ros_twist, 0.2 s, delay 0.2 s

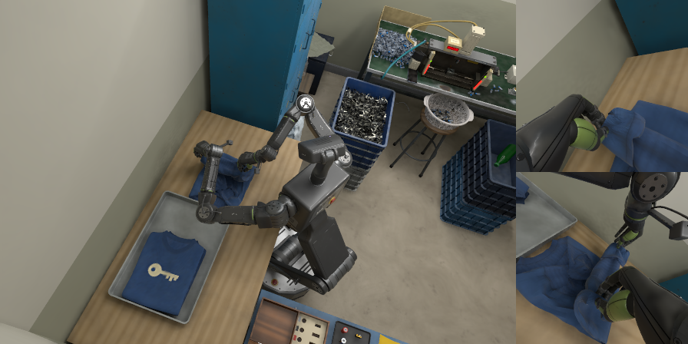R 376 89 943, 0 0 -100, 90 44 0, 0, tips 17 45 122, 22 61 126, 4 57 125, -13 52 121, -28 54 109. L 581 185 945, 9 -1 -100, -99 13 -9, 0, tips 16 -44 122, 19 -59 126, 4 -58 126, -13 -52 121, -27 -53 109. Base. Camera -290 822 2490, 33 -42 -84, -69 -72 9

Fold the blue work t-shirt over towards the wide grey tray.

right_twist: {linear: {x: -0.028, y: 0.064, z: -0.087}, angular: {x: -0.01, y: 0.01, z: 0.05}}
right_gripper: {position: 0.000}
right_thumb: {thumb_x: 0.000, thumb_y: 0.000, thumb_z: 0.000}
right_index: {index_x: 0.000, index_y: 0.000, index_z: 0.000}
right_middle: {middle_x: 0.000, middle_y: 0.000, middle_z: 0.000}
right_ring: {ring_x: 0.000, ring_y: 0.000, ring_z: 0.000}
right_little: {little_x: 0.000, little_y: 0.000, little_z: 0.000}
left_twist: {linear: {x: -0.029, y: 0.067, z: -0.087}, angular: {x: 0.01, y: -0.14, z: 0.00}}
left_gripper: {position: 0.000}
left_thumb: {thumb_x: 0.000, thumb_y: 0.000, thumb_z: 0.000}
left_index: {index_x: 0.000, index_y: 0.000, index_z: 0.000}
left_middle: {middle_x: 0.000, middle_y: 0.000, middle_z: 0.000}
left_ring: {ring_x: 0.000, ring_y: 0.000, ring_z: 0.000}
left_little: {little_x: 0.000, little_y: 0.000, little_z: 0.000}
cmd_vel: {linear: {x: 0.000, y: 0.000}, angular: {z: 0.00}}
